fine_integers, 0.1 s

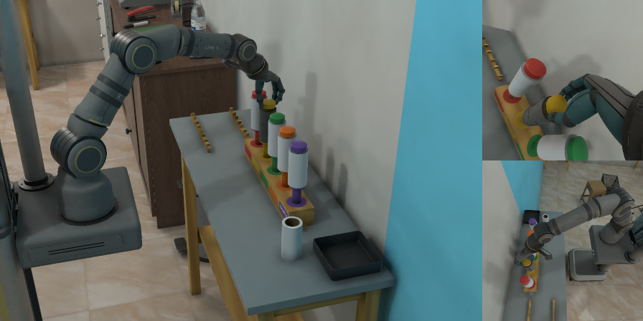R 593 229 232, 0 0 -100, 92 39 0, 34, tips 13 15 104, 17 62 105, 3 62 105. Base. Camera 87 -1337 979, 23 84 -50, 96 -27 -1
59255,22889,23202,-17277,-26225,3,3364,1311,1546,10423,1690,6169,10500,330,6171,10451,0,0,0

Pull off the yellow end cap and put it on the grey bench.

59254,22840,25048,-17284,-26213,27,1858,1647,4939,9135,1662,3794,9711,326,5048,10128,0,8,4
